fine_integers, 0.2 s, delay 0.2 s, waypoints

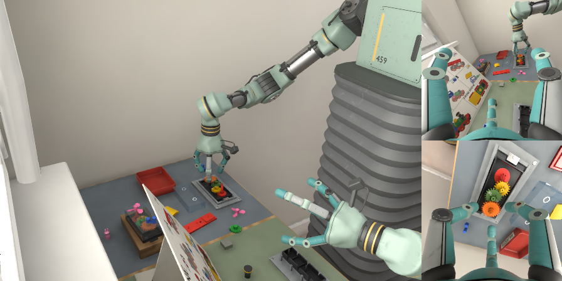R 502 -273 64, 0 0 -100, 100 5 0, 54, tips 0 -35 146, 30 18 146, -31 17 146. L 483 156 232, 44 -90 -7, -87 -44 23, 142, tips 0 82 147, 71 -41 147, -71 -41 147. Base. Camera 895 666 723, -34 -81 -47, -92 38 1
50227,-27299,6374,-21691,-22723,70,5447,0,-3546,14622,3030,1775,14606,-3051,1742,14625,48265,15576,23222,16515,-7841,13336,14210,0,8201,14657,7109,-4106,14653,-7110,-4104,14653,0,0,0

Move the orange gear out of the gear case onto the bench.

50236,-27276,4590,-21705,-22724,52,4575,0,-3282,14641,2783,1633,14623,-2810,1604,14641,48275,15587,23218,16512,-7851,13345,14210,0,8202,14656,7109,-4107,14652,-7111,-4105,14652,55,39,-5
